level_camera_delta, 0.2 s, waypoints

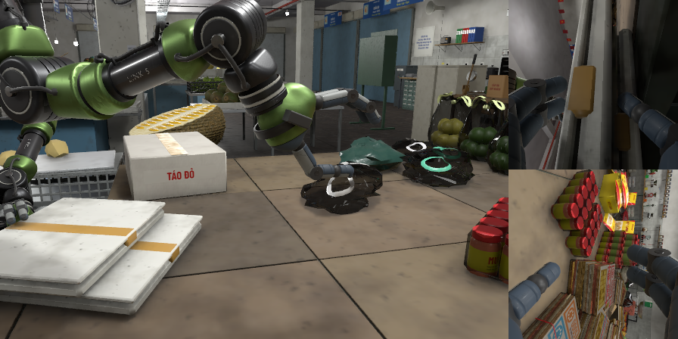R 144 110 571, 88 37 29, 35 -93 12, 65, tips 0 -41 145, 12 40 147, -12 40 147. L -470 329 760, 51 -14 -85, 20 98 -4, 48, tips 0 33 145, 12 -33 146, -12 -33 146. Camera 380, 0 25 97, 100 0 0

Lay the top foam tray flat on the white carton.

R500500500500500500501t500501500i500500500m500500500 L503500500500500500495t500499500i500502500m500502500
